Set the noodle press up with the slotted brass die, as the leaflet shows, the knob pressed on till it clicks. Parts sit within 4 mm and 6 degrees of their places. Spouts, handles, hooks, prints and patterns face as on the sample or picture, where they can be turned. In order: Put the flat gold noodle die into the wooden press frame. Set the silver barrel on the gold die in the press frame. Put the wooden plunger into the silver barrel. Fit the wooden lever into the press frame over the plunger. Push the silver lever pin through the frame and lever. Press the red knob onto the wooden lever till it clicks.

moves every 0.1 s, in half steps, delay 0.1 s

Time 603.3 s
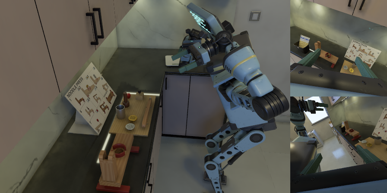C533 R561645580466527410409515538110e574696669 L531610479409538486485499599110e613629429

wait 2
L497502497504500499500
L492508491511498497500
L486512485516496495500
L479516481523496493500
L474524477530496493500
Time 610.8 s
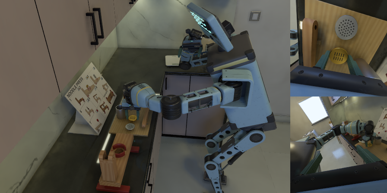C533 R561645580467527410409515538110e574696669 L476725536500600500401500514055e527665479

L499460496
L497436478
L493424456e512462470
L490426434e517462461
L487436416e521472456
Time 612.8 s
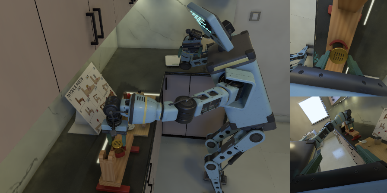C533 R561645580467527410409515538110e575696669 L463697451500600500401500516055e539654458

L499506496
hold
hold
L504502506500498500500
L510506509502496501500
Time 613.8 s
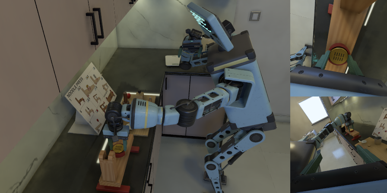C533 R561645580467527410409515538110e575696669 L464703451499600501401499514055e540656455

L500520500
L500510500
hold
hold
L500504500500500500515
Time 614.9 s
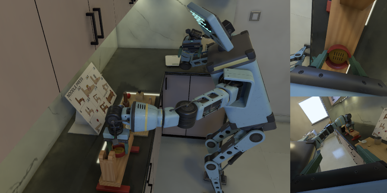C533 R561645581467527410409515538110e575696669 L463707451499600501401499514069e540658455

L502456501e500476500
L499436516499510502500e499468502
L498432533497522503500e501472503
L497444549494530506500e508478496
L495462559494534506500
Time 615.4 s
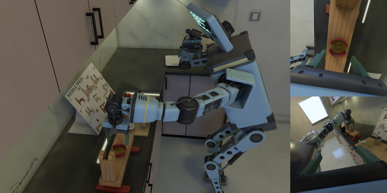C533 R561645580466527410409515538110e574696669 L463693456497600500403497525078e541653455

L498476565496536507500
L496482570496536507500
L495488572496536507500
L495492574496536507500
L497498573496538507500
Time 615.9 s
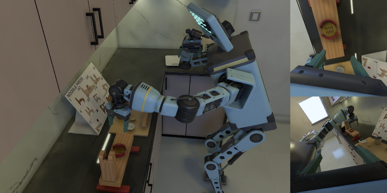C533 R561645580467527410409515538110e574696669 L463688474489599496418493556078e541651455

L498500571496536507500
L497500573496536507500e492494512
L495502574496536507500e488492517
L495504572496536507500
L497506573496536507500
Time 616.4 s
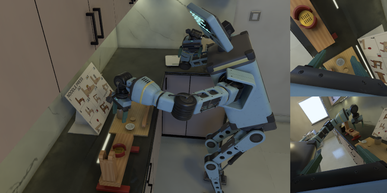C533 R561645581466527410409515538110e574696669 L462688496480598497446492583078e538650460

L497508573496536507500
L495510574496536507500
L495512574495536509500
L495514572495536509500
L496516570496536507500e485498527
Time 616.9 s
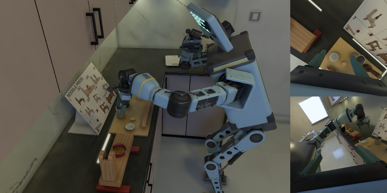C533 R561645581467527410409515538110e574696669 L461691516472596500477493597078e533652466

L495516572496536507500
L496518570496536507500
L495524572496536507500
L492526569495536509500
L493530565496534507500
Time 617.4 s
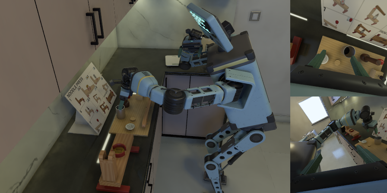C533 R561645580466527410409515538110e574696669 L460696536467594506512498599078e529653475

L493534554498524506500
L493534540499514504500
L496522520
L498508506500502500500
hold
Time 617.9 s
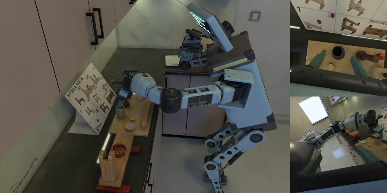C533 R561645580467527410409515538110e574696669 L459703545465593509525500597078e527657481

L500500500
L498504499
L495524503502500501500
L491548503503502499500e499518504
L489564503e497522510
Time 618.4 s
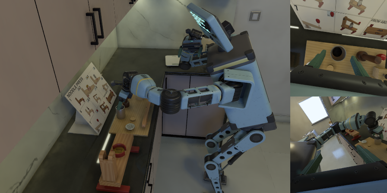C533 R561645580467527410409515538110e574696669 L458708545466593510525499597078e526659481

L488566505
L491552503
L493536502
L496516501
hold
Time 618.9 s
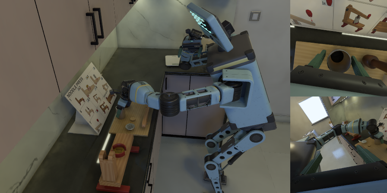C533 R561645580467527410409515538110e574696669 L455720546466594510526499597078e526664484

hold
L500498500500500500460
L500500500500500500460
L500500500500500500460
L500500500500500500460
L500500500500500500490
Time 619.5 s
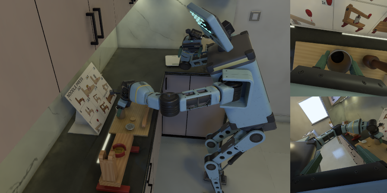C533 R561645580467527410409515538110e574696669 L455720546466594510526499597055e526664484

L500500500500500500490
L500500500502500501490
hold
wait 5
L500484500
L499464496500498500500
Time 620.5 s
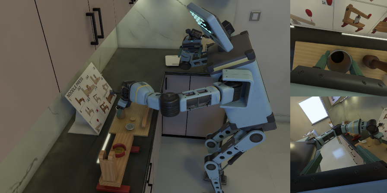C533 R561645580467527410409515538110e574696669 L455720546466593511526498597055e526664483

L500440481500494500500
L502428461500488500500
L504428436500484500500
L506440418498482499500e521468450
L507452408498480499500e527472444
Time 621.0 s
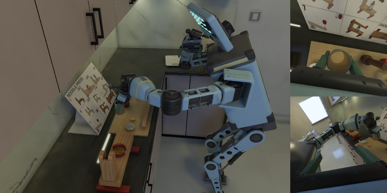C533 R561645581467527410409515538110e574696669 L456705538465593508518498598055e528658477

L509456402500480500500
L508464399500482500500
L508468399498482499500
L508474399498480499500
L508476397500480500500
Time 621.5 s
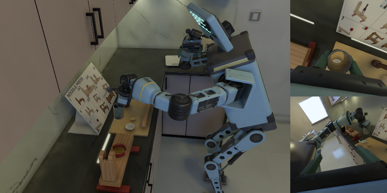C533 R561645580467527410409515538110e574696669 L458693508464593500498499600055e538653459

L508480393500480500500e536490455
L509482396500482500500
L509484396498482499500
L509490394498480499500
L509492396499480502500
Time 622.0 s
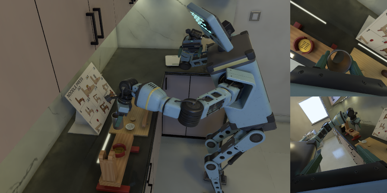C533 R561645580467527410409515538110e574696669 L460689480465593494480499598055e547653448

L509496396499480502500
L508502404498482499500
L509508415498486499500
L505514439500492500500
L504516463
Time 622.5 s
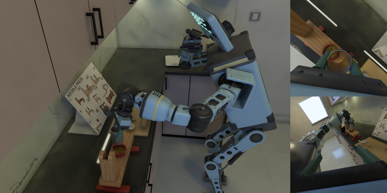C533 R561645580467527410409515538110e574696669 L461689456466593488465499594055e553654442

L501510484
L501502496497500501500
hold
hold
L500510500
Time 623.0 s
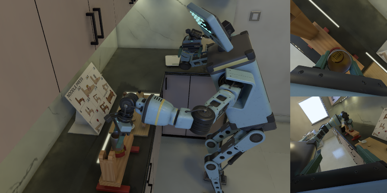C533 R561645580467527410409515538110e574696669 L462691450466593487464500593055e555655441

L500520500
L502524501
L501524503e503500497
L499520502
L500514500
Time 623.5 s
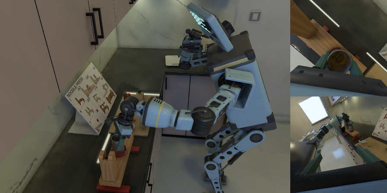C533 R561645580467527410409515538110e574696669 L462697451466593487464500593055e555656440

L500510500
hold
hold
L500504500500498500523
hold
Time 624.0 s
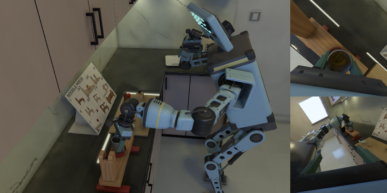C533 R561645580467527410409515538110e574696669 L462698451466593487463499593058e555656440

L499504502500500500500
hold
L500500500
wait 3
L504478501
L509452505
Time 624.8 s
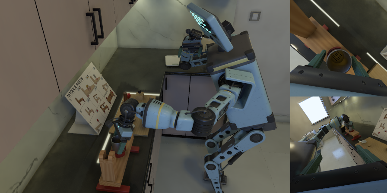C533 R561645580467527410409515538110e574696669 L462698451466593487463499593078e555656440

L513428511
L517418518500502500500
L514428549501508498500
L509450581501514498500
Re499500502 L505468601500520500500e479480518
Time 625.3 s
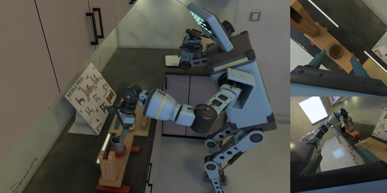C533 R561645580467527410409515538110e574696669 L466680459465593489468499595078e554652442

L503480608500522500500
L502488610502520501500
L499496611503520499500
L499500613501522498500
L499504611500522500500e466488539
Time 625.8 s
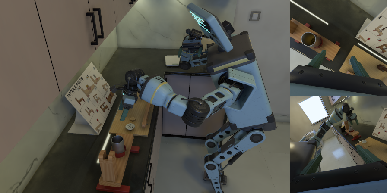C533 R561645580467527410409515538110e574696669 L467675488464593496487499599078e546649450

L499506611502522501500e465488541
L498506611502522501500e464492547
L498512611500522500500e460496552
L498512611500522500500e463496555
L498514611503522499500e464498560
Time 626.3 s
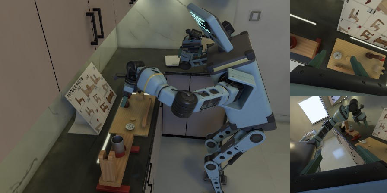C533 R561645580467527410409515538110e574696669 L467677516464593503506499600078e538647460

L496518610503522499500e464500564
L496520610502522501500
L496524608500520500500
L496526608500520500500
L494532608502522501500
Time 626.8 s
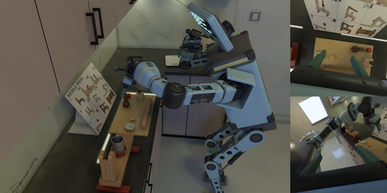C533 R561645580467527410409515538110e574696669 L466682546466593510526499597078e529647478

L492538603502522501500e480512573
L493544592500520500500
L494542572499514502500
L494536544
L495520522
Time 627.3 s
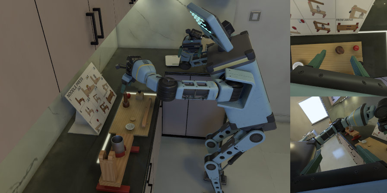C533 R561645581466527410409515538110e574696669 L465693572468593516543499590078e523651498

L498506506
hold
hold
L498520499500502500470
L496538499
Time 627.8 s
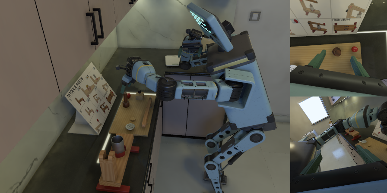C533 R561645580467527410409515538110e574696669 L464697574468593517543499590077e523654501

L494546500
L493540502
L494534504
L497524503
L497514501
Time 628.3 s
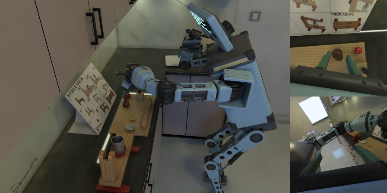C533 R561645581466527410409515538110e574696669 L463707575468593517544499590048e523659502

hold
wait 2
L500498500500500500460
L500500500500500500460
L500500500500500500460
L500500500500500500467
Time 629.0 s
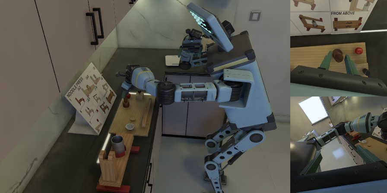C533 R561645580467527410409515538110e574696669 L462707575468593517544499590025e523659502

hold
hold
hold
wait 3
L500482500
L499462496
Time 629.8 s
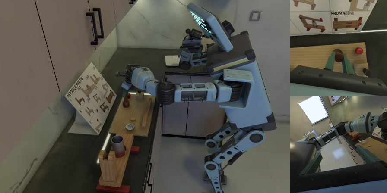C533 R561645580467527410409515538110e574696669 L462707575468593517544499590022e523659502

L499440483500494500500e501466492
L500426466500490500500e506454477
L500422448500486500500
L500428429501482498500
L500440416501480498500
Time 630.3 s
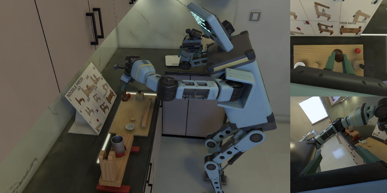C533 R561645581467527410409515538110e574696669 L462687564467593514534498594022e524649494

L499444411500482500500
L501450408498482499500
L501456406498480499500
L502462404500480500500e524482438
L501464401500482500500e527482442
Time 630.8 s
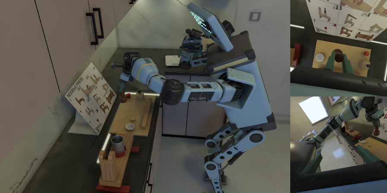C533 R561645581467527410409515538110e574696669 L462675541465593508518499598022e528645481

L501466399500482500500
L501470399500480500500
L501472399500480500500
L502474398498482499500
L502476398498482499500
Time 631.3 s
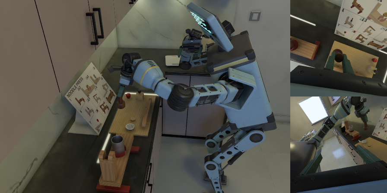C533 R561645580467527410409515538110e574696669 L463667513464593502500498600022e535643466

L502478398500480500500e530496459
L502480396500480500500e531492462
L502482396500482500500
L502486396498482499500
L502488396498480499500
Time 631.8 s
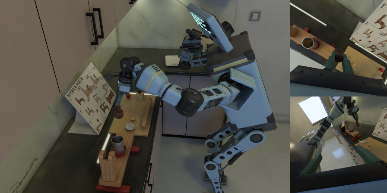C533 R561645580466527410409515538110e574696669 L463661482465593495481498598022e544642453

L502492396500480500500
L504496398499482502500
L503502402497484501500
L503508415498486499500e516500484
L500516441500492500500
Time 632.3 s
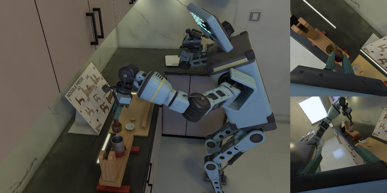C533 R561645580467527410409515538110e574696669 L463661456466593489465499594022e549644447

L501518465
L501514484
hold
hold
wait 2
L500512500
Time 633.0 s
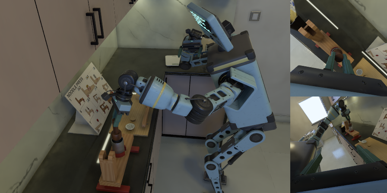C533 R561645581467527410409515538110e575696669 L463664451466593489464498593022e551645446

L499526502
L499538502499500497500
L499546502
L502552501
L502552501
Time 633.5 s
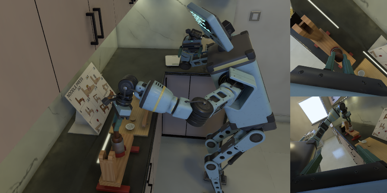C533 R561645580467527410409515538110e575696669 L463671451467594488464499593022e552648444

L500550500
L500546500
L500534500
L500522500
hold
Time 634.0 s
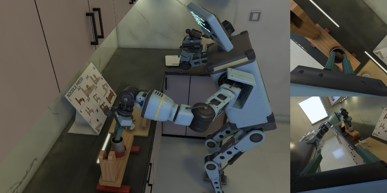C533 R561645580467527410409515538110e575696669 L463685451467594488464499593022e554653442

hold
L500502500
hold
L500504500500500500526
hold
L500502500
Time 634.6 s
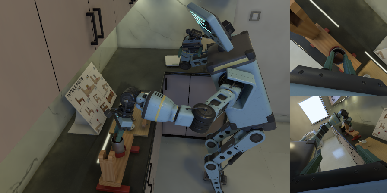C533 R561645580467527410409515538110e575696669 L463686451466593488464499593042e554653441

hold
hold
hold
L504480501
L509458505500498500500
Re498500499 L515442518503494499500e498476506
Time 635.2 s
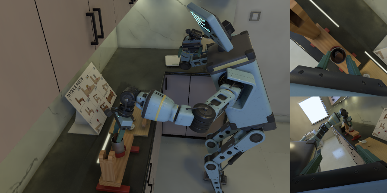C533 R561645580467527410409515538110e575696669 L464681451466593488464499593048e554652441

L522440535503488497500
L531458561506478494500
L536486583509472492500
L537508594511468493500
L536520596511468493500
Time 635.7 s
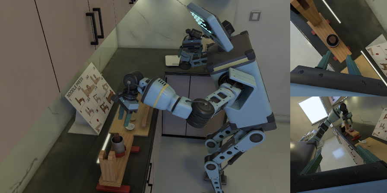C533 R561645580467527410409515538110e574696669 L472673466473595487448496585048e553648443

L535528593509468490500e481496519
L533534593509468490500e479496520
L532538590511468493500e476502522
L532542590511468493500e475506524
L532546588511468491500e472508527
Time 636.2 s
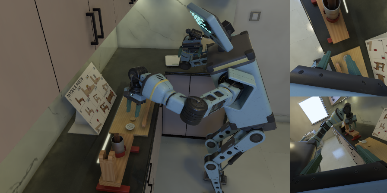C533 R561645581467527410409515538110e574696669 L481681491483598489424494565048e547648448

L530546588511468491500e471510531
L528548587511468493500e470510532
L527550586511468493500
L527554585511468491500
L526556580509468492500
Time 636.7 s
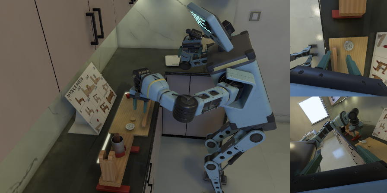C533 R561645580467527410409515538110e574696669 L490696517494600495407496536048e538652458

L525560578509468492500
L523562571509470492500e481520527
L519556552508480496500
L511540531504492499500
L506522515503496499500
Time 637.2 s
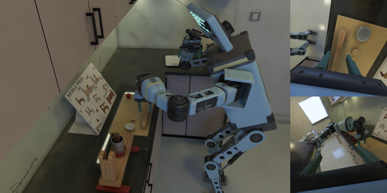C533 R561645581466527410409515538110e574696669 L496711534500600501401499515048e533658466

hold
hold
hold
L497512495498502499496
L497528491
L498544493497502501500
